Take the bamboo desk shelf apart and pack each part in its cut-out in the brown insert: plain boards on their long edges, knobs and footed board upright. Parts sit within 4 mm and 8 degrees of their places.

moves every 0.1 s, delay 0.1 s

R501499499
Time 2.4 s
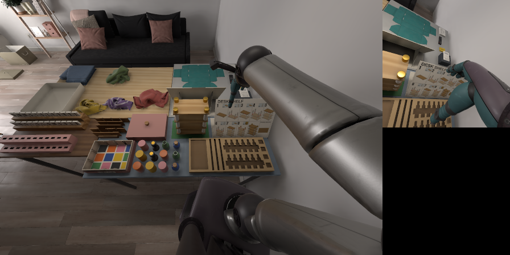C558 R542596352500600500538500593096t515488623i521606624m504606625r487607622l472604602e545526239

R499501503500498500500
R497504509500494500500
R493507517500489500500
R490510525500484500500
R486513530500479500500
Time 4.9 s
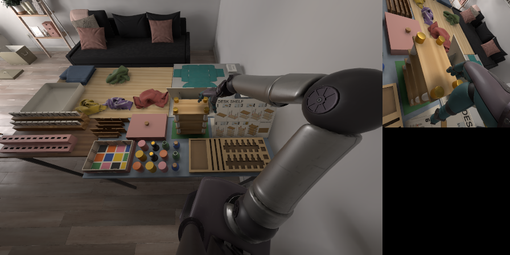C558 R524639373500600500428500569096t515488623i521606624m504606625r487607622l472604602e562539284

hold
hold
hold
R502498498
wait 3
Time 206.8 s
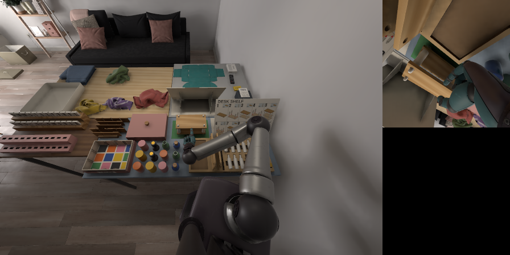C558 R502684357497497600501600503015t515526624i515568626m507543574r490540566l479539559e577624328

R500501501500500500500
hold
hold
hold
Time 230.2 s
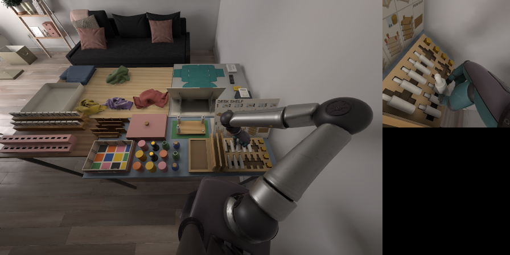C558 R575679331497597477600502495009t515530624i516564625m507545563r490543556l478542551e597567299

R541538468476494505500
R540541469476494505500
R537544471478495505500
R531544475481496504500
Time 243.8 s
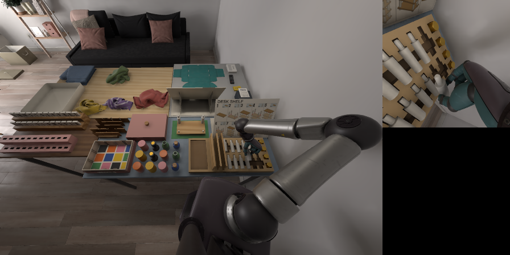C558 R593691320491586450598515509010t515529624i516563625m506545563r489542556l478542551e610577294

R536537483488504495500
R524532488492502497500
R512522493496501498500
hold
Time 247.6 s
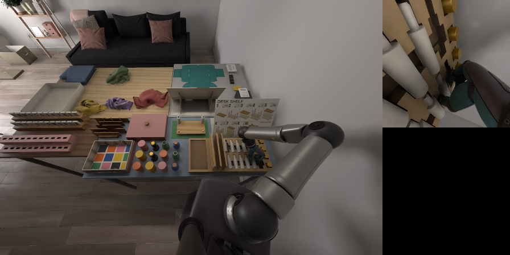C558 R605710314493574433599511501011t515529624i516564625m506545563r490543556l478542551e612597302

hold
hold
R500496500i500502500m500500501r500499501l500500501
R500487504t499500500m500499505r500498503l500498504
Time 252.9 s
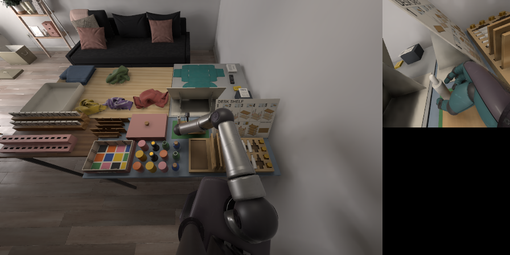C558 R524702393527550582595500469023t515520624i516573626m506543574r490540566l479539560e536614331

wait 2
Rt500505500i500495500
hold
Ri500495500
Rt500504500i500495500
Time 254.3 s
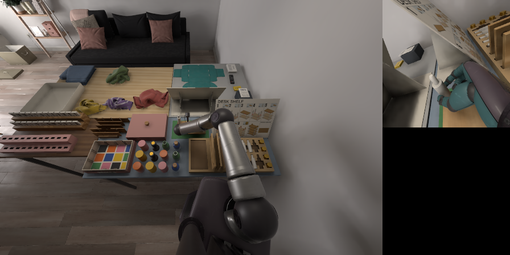C558 R524702393527550582595500469011t515527625i515563626m507543574r490540566l479539560e536615331

R500497499t501516496i502486496m500500497r500500497l501501497
R500492499m500500497r500500497
R501485499m500500497l500500498
R501478499m500500497r500500497l500500498
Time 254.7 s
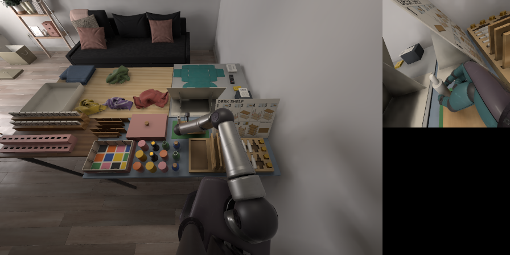C558 R524701393527550582595500469009t515529624i515562626m507544570r490540562l479540556e536614331

R502468498
R503456497499500500500m500500497r500501497l500501498
R506445494497500501500
R512437490495500501500i503485495m500500497r500501498l500501498
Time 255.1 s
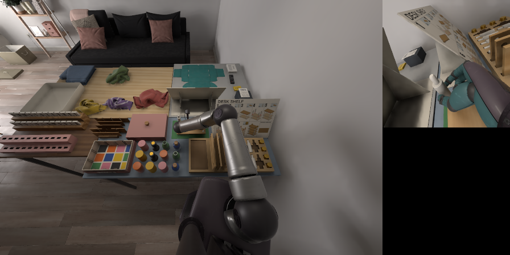C558 R524693393527550582595500469009t515529624i515562626m507544567r490540559l479540553e538607331

R519435483492499501500
R529439475487498502500
R537450468483497503500m500501499r499501499l500501499e551442478
R545465462480496503500
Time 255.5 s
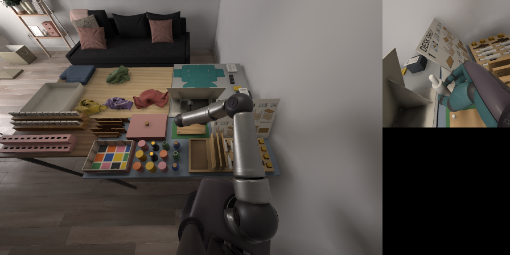C558 R529673389525557578595499470009t515529624i516562626m507544564r490541557l478541552e548588328

R550480458478495504500
R552494456477495504500
R552504456476495504500
R553512456476496504500
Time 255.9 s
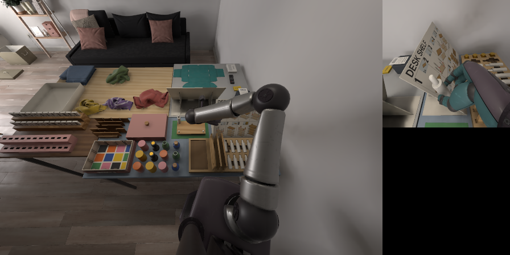C558 R543666376519574564597496475010t515529624i516562626m507545563r490542556l478542551e566573319

R553516456475496504500e546487473
R553519456475496504500e545491473
R553520456476495504500e543494473
R552521456476495504500
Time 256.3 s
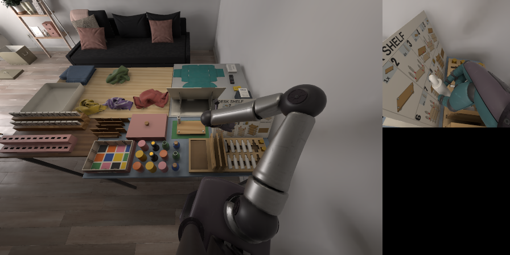C558 R560671362513590543598494481010t515529624i516562626m507545563r490542556l478542551e581568311

R552521456476495504500
R552521456476496504500
R553521456476496504500
R552521457476496504500e531504476
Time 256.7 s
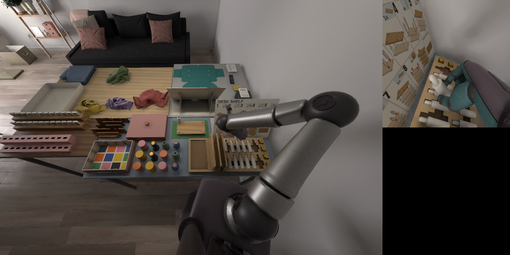C558 R576679348508598518599495488010t515529624i516562626m507545563r490542556l478542551e592566302

R552522457475495504500e530508478
R551524457476495504500
R552526458476495504500
R550528458477496504500t502515496r500501499
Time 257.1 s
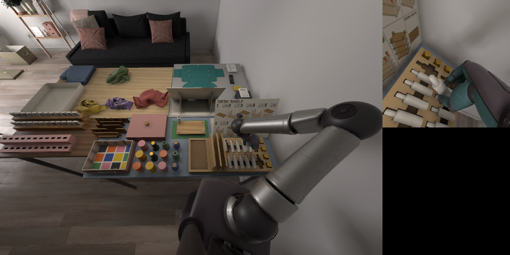C558 R593686333503600491600496495010t515529624i516562626m507545563r490542556l478542551e602568295

R548530460478496504500
R544532463479496503500
R535532470483497503500
R524531479488498502500e515528503
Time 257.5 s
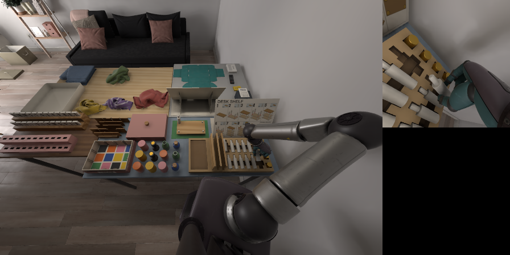C558 R608695320500594467600500500010t516528624i516562626m507545563r490543556l478542551e609573292

R514524487
R506515493497499500500
hold
hold
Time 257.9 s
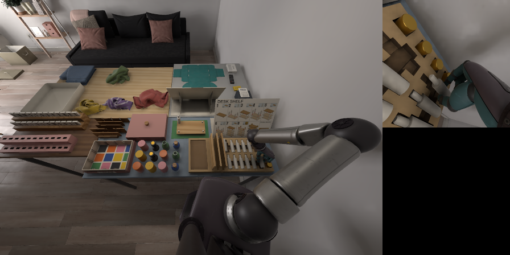C558 R614703314499590457600502501010t516528624i516562626m507545563r490543556l478542551e613580293

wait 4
R499499500
hold
hold
R500500499500501500500
R501502499500502500500
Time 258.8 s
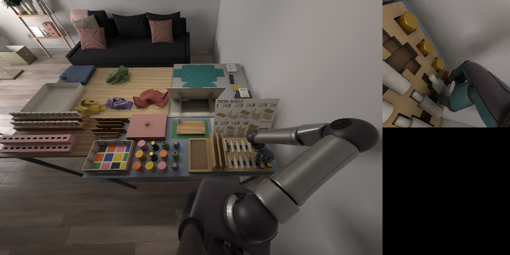C558 R614704314499590457600502502010t516528624i516562626m507545563r490543556l478542551e613581293

R501503498500503500500
R501505498t503515496i501486495
R501505498
R500505497
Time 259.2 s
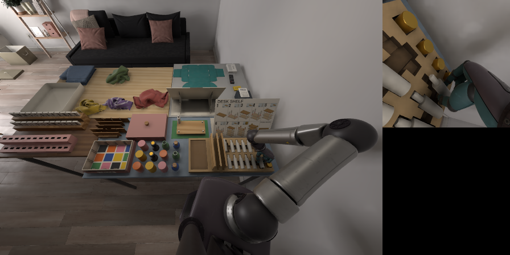C558 R615705314498590457600502499010t516528624i516562626m507545563r490543556l478542551e613582294

R500505498499500500500
R500506498497500500500
R500507500495500500500
R499507501494500500500t500515496
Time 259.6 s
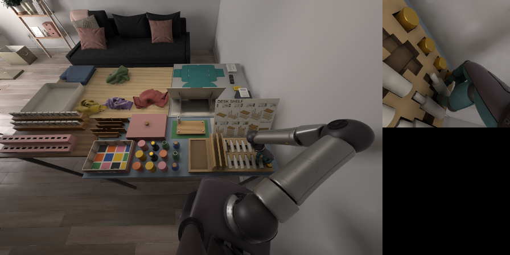C558 R615706314498590456600502499010t518528624i515561625m507545563r490543556l478542551e613584295

R499507501495500500500
R499505500496500500500
hold
hold
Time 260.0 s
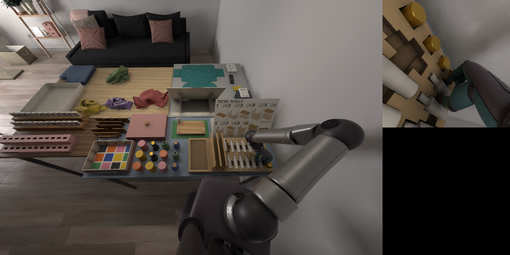C558 R615709314498587451600502499010t516528624i515562625m507545563r490543556l478542551e613587297

hold
Rt500514496i502487496
Rt500507498i501494498
R499498500t500499500i500501500
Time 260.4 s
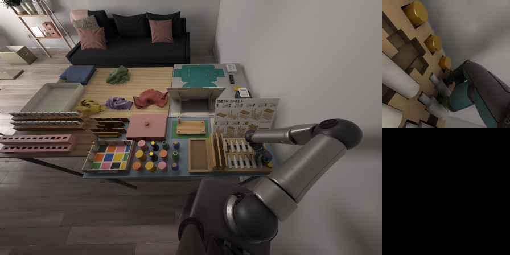C558 R615709314498586450600502499010t516528624i515562625m507545563r490543556l478542551e613588298

R499489502t501497500i500502500
R500477505t501496500i500504500
R499461510501500500500t500497500
R497448514502499501500t500499500i500504500m500500502r500499501l500499501
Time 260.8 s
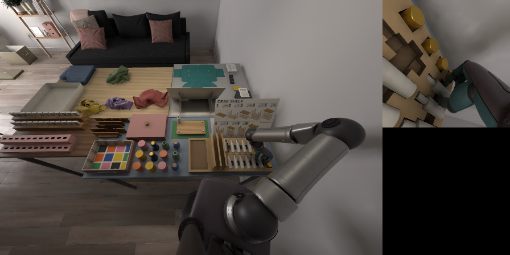C558 R615705315498586450600502499015t517525624i515565626m507545563r490543556l478542551e612585297

R493439519503498501500t499501500m500499506r500499502
R488435522504497502500r500500505l501498505e487455478
R481435524506496504500t499501500m499500506r500499504l501499504
R475438526509495506500m499500502r500499507l501499506
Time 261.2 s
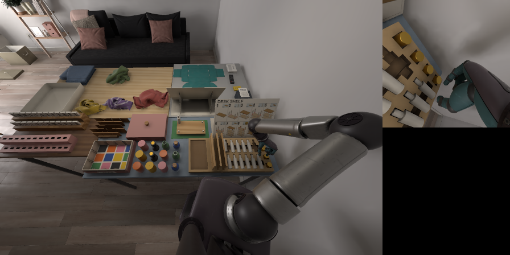C558 R612686321498588453600503501016t516525624i515568626m507544568r490542559l478540554e608572292

R466444528512494507500m500500502
R459450530515493509500m500500502r500499505l500499504
R452460530517491510500r500500502l500500502
R447469530519490511500m500500502
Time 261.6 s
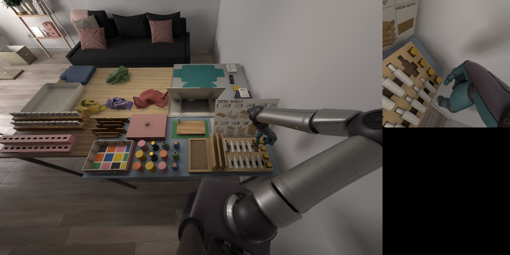C558 R601669331493593465599511509016t516525624i515569626m506544571r490540565l478539559e603559284

R445479528520490511500m500500502
R444486527520490512500m500500502
R444493525520489512500m500500502e498495494
R444497525520489512500
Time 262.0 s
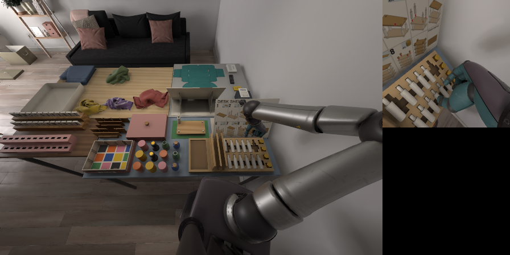C558 R584663341484597484595519523016t516525624i515569626m506543573r490540566l478539560e599553279

R444501525521489512500
R443504525521489512500
R443507524521489512500
R443510524520489512500
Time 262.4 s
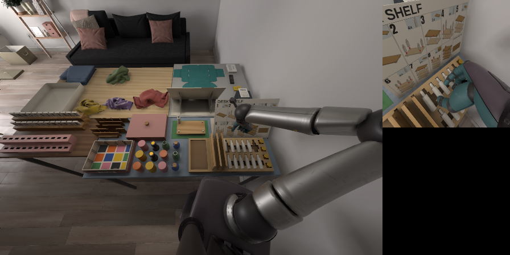C558 R565663351473596503589524539016t516525624i515568626m506543574r490540566l478539560e599553280

R444513524520489513500e503519525
R444515525520490513500e506527531
R444519524520490513500e509537537
R444522525521490512500e511549542
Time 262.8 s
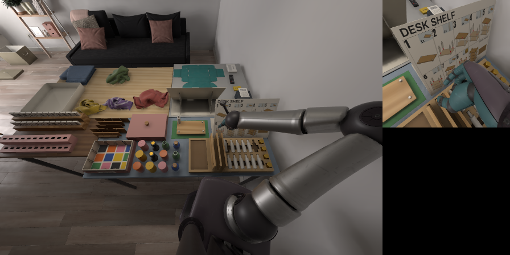C558 R547667359459589520580525555016t516525624i515568626m506543574r490540566l478539560e599558287

R444525525521489512500e513560544
R443528525521489512500e513574545
R444530526521489512500e512584543
R444532526521490512500
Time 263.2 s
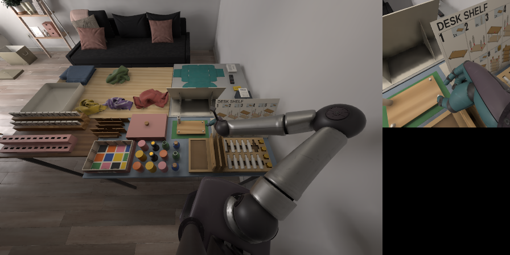C558 R529675368445577532569521569016t516525624i515568626m506543574r490540566l478539560e603574301

R444534527521490512500
R443535527521490512500
R443536528521491512500
R444536527520491511500
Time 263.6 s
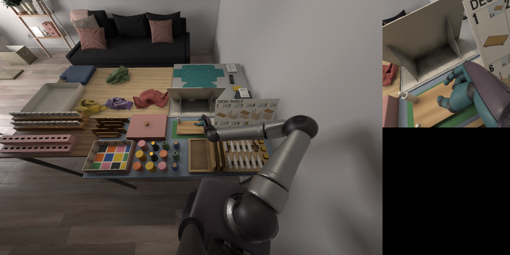C558 R510685377431561540558513580016t516525624i515568626m506543574r490540566l478539560e603603313

R446536526518492510500
R449533525516493508500
R457528521512495506500e469558508
R467522517508497503500e472542506
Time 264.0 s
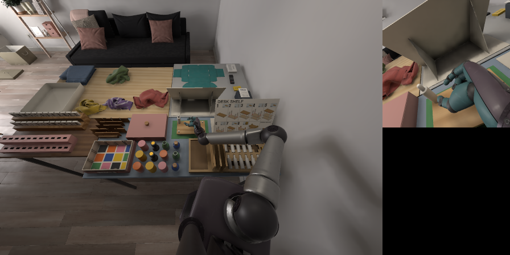C558 R491695386421544543549503587016t516525624i515568626m506543574r490540566l478539560e595629318

R480514511
hold
hold
R500500500
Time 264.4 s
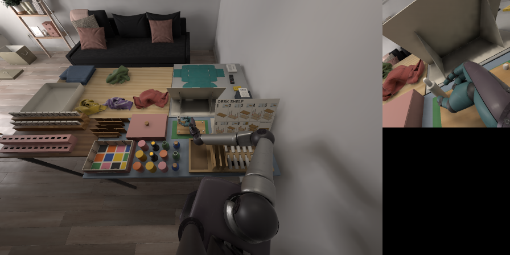C558 R485699389420541543548500588016t516525624i515568626m506543574r490540566l478539560e588639320

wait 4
R502498499
hold
hold
hold
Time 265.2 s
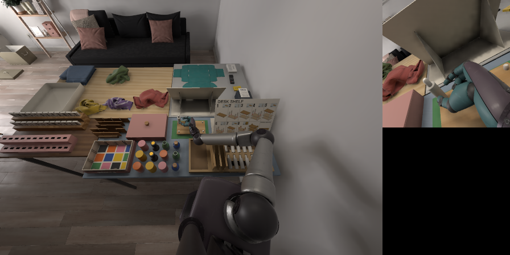C558 R485699390420541544548500588016t516525624i515568626m506543574r490540566l478539560e588639320

R500499499500500501500
hold
hold
R494502502t499495500i499505500
R488505505
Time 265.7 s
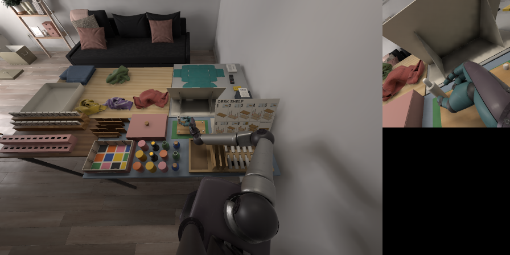C558 R485699390420540544548500588016t516525624i515568626m506543574r490540566l478539560e588639320

R484507507i500504500
R485506508t500498500
R489504505
hold
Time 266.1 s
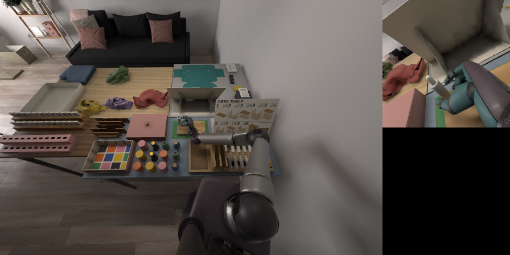C558 R480701392420540544548500588023t515521624i515573626m506544574r490540566l478539560e583641321

hold
hold
hold
Rt500506500i500494500
hold
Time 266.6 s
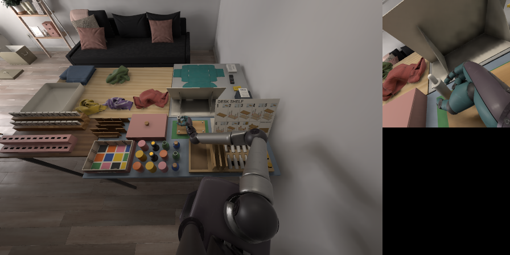C558 R479702393420540544548500588023t515520624i515573626m506544574r490540566l478539560e582642322

Ri500494500
Rt500505500i500494500
Rt500504500i500494500
Rt500504500i500494500
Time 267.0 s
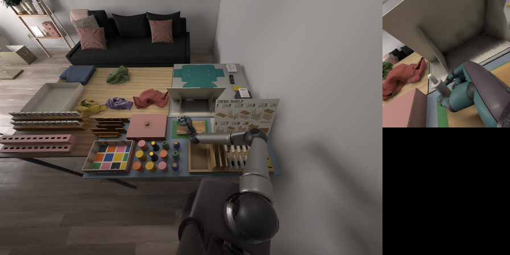C558 R479702393420540544548500588012t515527624i515565626m506544574r490540566l478539560e581642322

Rt500501499i500497499
Rt500506498i501492497m500500499r500500499l501500499
Rt501512497i502488496m500500497r500500497l501500497
Rt501515496i502486496
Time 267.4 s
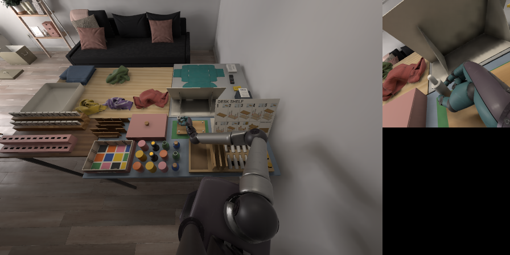C558 R479702393420540544548500588010t515528624i515563625m506544574r490540565l479539559e582642322

R501497499m500500497r500500497
R501492499i502486496m500500497r500500497l501500498
R501485499t502514496m500500497l501500498
R501477499m500500497r500500497l500500498
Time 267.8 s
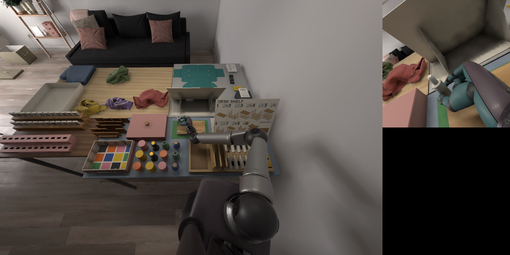C558 R479701393420540544548500588009t515529624i515562626m507544570r490540561l479539556e582641322

R505467498499501499500m500500497l500500498
R510455495497502498500m500500497r500501497l500500498
R521448491494504497500
R532445486491505495500m500500497r500501498l500501498e524436496
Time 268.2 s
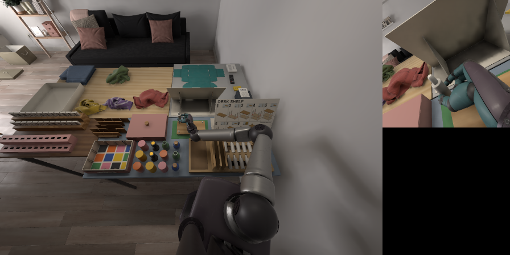C558 R481691392421542544549501587009t515529624i515563626m507544566r490541558l479540553e584634323

R544450481488507493500
R553457477485509491500
R559466474482510490500m500501498r500501499l500501499e528425476
R563474473481511489500
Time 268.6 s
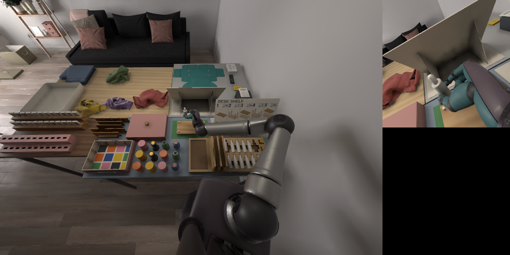C558 R495675387428553544556509582009t515529624i515563626m507544564r490541557l478540552e592612321

R565480473480511489500
R566485473480511489500r499501499
R567488473480511489500e512439463
R567492473480512489500e510446463
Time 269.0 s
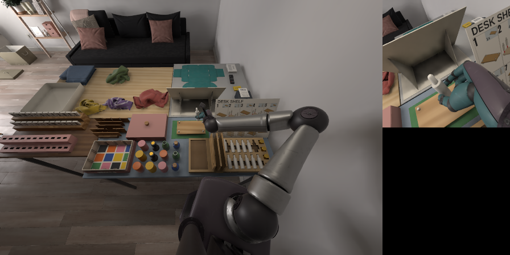C558 R515670379440570539567517572010t515529624i515563626m507545563r490542556l478541551e599589311

R567495473480512489500e507454464
R567499474480512489500e505461467
R567502474480512489500e505469470
R567505475480512489500e505477474
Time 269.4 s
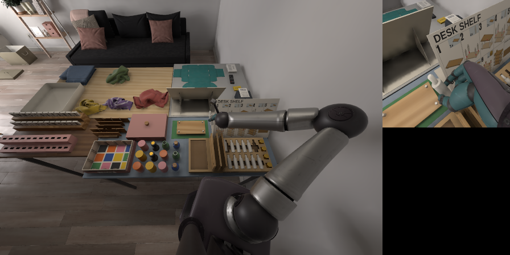C558 R537669371454584529578522558010t515529624i515563626m507545563r490543556l478541551e602574300

R567509475480511489500e505484479
R566512475480511489500e506491484
R565515475480511489500e506496489
R564518475480511489500e506502494
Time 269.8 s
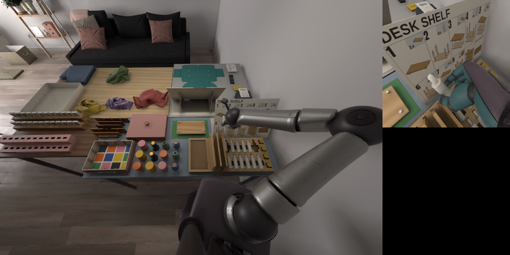C558 R559673363468594515588523542010t515529624i515563626m507545563r490543556l478541551e604567292

R564521476481511489500e507506498
R563524476481511489500
R562526477482511489500
R562528477482511490500
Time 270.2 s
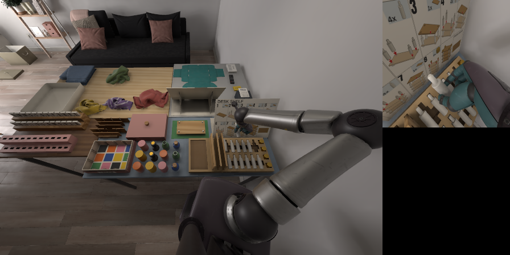C558 R580680355480598497594520527010t515529624i515563626m507545563r490543556l478541551e606568291

R561530478482511490500
R560532478482511490500
R557534479483510490500
R552536480485509491500e508535516
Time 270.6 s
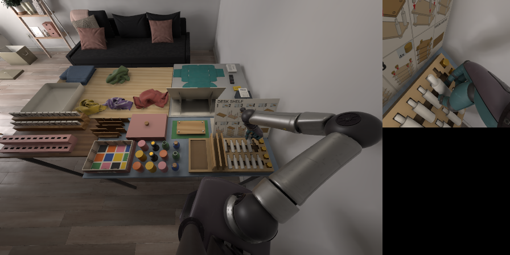C558 R600690348490597480598513512010t515529624i515563626m507545563r490543556l478541551e608574294

R542536484488507492500
R529533488492505494500
R517525493495503496500
R507515496
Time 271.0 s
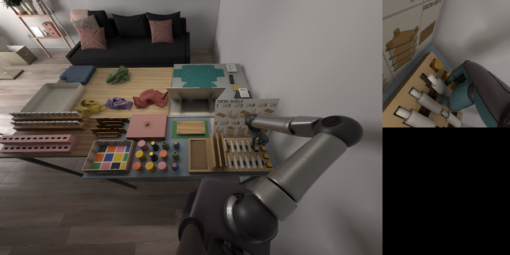C558 R613701343495595468600506503010t515529624i515563626m507545563r490543556l478541551e611585298

R503507498499500499500
hold
hold
hold
